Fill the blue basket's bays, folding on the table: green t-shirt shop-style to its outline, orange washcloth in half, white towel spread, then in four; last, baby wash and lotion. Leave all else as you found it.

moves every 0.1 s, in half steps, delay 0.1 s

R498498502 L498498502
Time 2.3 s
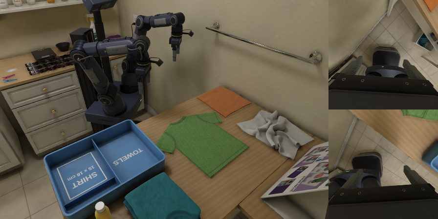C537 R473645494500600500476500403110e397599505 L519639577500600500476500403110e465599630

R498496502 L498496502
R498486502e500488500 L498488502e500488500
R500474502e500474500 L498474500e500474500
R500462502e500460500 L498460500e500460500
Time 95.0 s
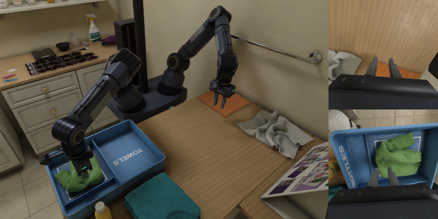C537 R424657372494599508441490580024e462578435 L567656466500600500428500569029e570569539

R469458560485500489500e475438563
R467470562489500491500
R469484558494500496500
R474494545
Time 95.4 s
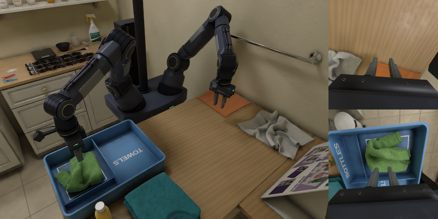C537 R418651383500600500441500581024e458568445 L567656466500600500428500569029e570569538

R485500527
hold
hold
hold
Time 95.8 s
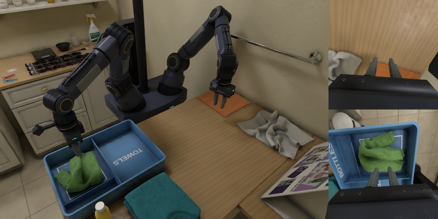C537 R416651387500600500441500581024e456565449 L567656465500600500428500569029e570569538

hold
R497502514500500500494
R495506526500500500489
R494512536
R494520540500500498490
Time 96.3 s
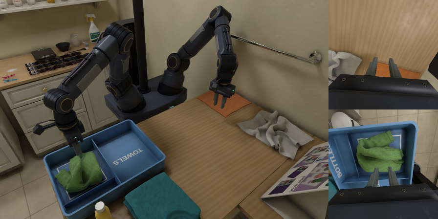C537 R415652390499600500441500581013e455563452 L567656466500600500428500569029e570569538

R492526540
R492532540500500500493
R492538536
R492544532
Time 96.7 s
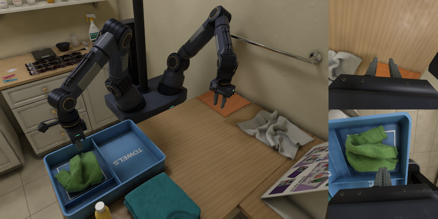C537 R414657397500600500441500581000e454562454 L567656466500600500428500569029e570569538

R491548525
R493550518e499512476
R493548512
R494544506
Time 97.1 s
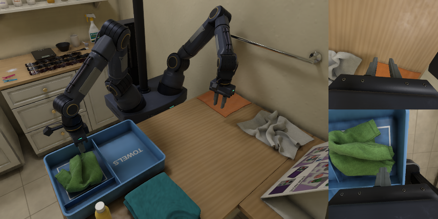C537 R412668403500600500441500580000e453563450 L567656466500600500428500569029e570569538

R494538502
R494530500
R490516495
R483504489
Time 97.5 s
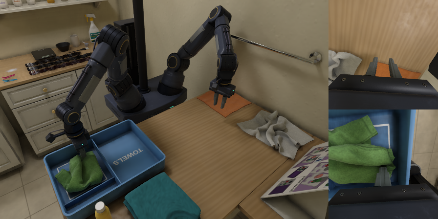C537 R411676403500600500441500580000e451566445 L567656466500600500428500569029e570569538

R479496485
R479496483
R481498485
R479498485
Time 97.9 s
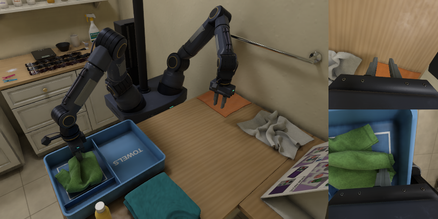C537 R407676400500600500441500580000e449568442 L567656466500600500428500569029e570569538

R479498483
R477498483
R479498483
R477498483
